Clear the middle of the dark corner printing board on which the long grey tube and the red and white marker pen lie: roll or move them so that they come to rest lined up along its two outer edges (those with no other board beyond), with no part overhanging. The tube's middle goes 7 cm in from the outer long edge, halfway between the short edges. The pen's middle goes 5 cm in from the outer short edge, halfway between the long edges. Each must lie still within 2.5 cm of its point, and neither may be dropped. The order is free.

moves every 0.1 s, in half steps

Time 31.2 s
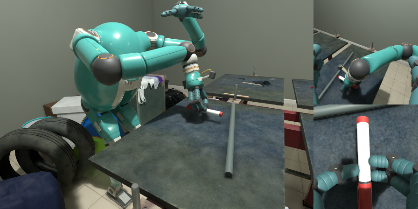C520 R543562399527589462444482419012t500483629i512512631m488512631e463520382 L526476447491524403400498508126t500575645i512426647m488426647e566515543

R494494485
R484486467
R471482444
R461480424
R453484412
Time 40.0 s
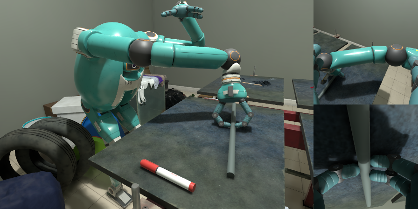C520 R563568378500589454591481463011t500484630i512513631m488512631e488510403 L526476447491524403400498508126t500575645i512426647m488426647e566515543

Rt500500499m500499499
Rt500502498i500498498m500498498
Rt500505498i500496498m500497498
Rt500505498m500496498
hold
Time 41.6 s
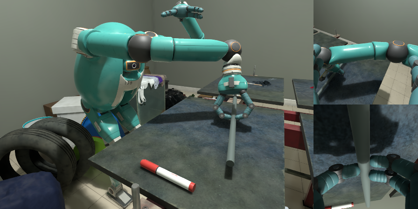C520 R562561378500589454591481463011t500484629i512512631m488511631e488506402 L526476447491524403400498508126t500575645i512426647m488426647e566515543

R487492504
R470484511
R449478519500504500500
R431478527500508500500
R415484531500510500500
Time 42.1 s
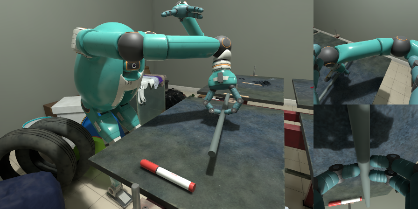C520 R553558382499589454590480460011t500484629i512512631m488511631e480505392 L526476447491524403400498509126t500575645i512426647m488426647e566515543

R406492536501512502500t500504498i500496498m500496497
R405496538501512502500m500495497e450474456
R405498538501512502500t500505498e454450464
R402504537501512502500e456456469
R406512536501512502500e462466478
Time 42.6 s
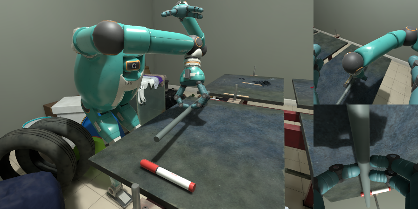C520 R527557392495588454585480452010t500484629i512512631m488511631e466497381 L526476447491523403400498509126t500575645i512426647m488426647e566515543

R419530530501510502500e473484485
R438540524501508502500e483502491
R463544515t500504498
R485536506t500503499i500497499m500496498
R496526501501502502500
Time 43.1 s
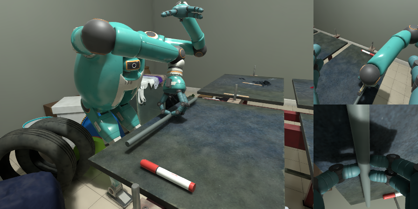C520 R513566397492588454583481447010t500484629i512512631m488511631e462498378 L526476447491524403400498508126t500575645i512426647m488426647e566515543

R500516500
R500508500t500503498
hold
hold
hold
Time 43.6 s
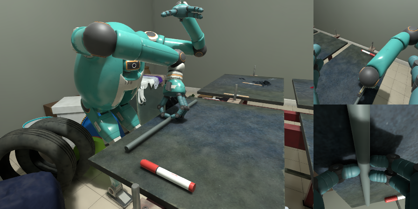C520 R513569397491588454582481447011t500484629i512512631m488511631e462499378 L526476447491524403400498508126t500575645i512426647m488426647e566515543

R500502500
R500504500
R500504500
R501504502
R500500500
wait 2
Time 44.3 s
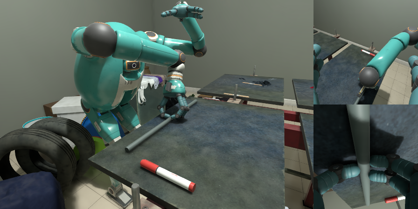C520 R513569397491588454583481447011t500484629i512512631m488511631e462499378 L526476447491524403400498508126t500575645i512426647m488426647e566515543

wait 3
R500498500t500502499i500498499m500498499
Rt500501500i500499500m500499500
Rt500499500i500501500m500501500
R500498500t500497500i500503500m500503500
R500496500t500496500i500504500m500504500
R500494500t500495500i500507500m500508500
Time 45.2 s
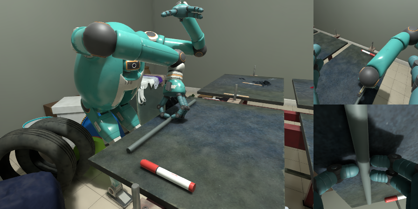C520 R513569397491588454582481447016t500481630i512515631m488513631e462499378 L526476447491524403400498508126t500575645i512426647m488426647e566515543

R500480500t500489501i500513499m500514499
R500462500501500498500t500492501
R493440498502498493500m500508500
R484424494500496487500i500503500
R468412489502494479500t500500499
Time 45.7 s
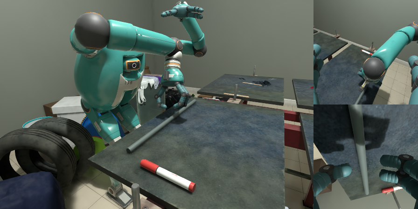C520 R512556396496589455582477448038t500472631i512527630m488526631e457492376 L526476447491524403400498509126t500575645i512426647m488426647e566515543

R454412486502494472500
R445420483504494472500
R443428483505494474500
R452442485503496480500
R466460489501498489500
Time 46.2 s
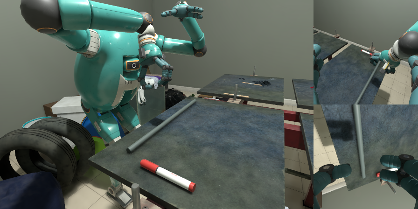C520 R499536393520589458577459451038t500472630i512527630m488527631e429482370 L526476447491524403400498509126t500575645i512426647m488426647e566515543

R482480495
hold
hold
hold
hold
Rt500496500i500504500m500504500
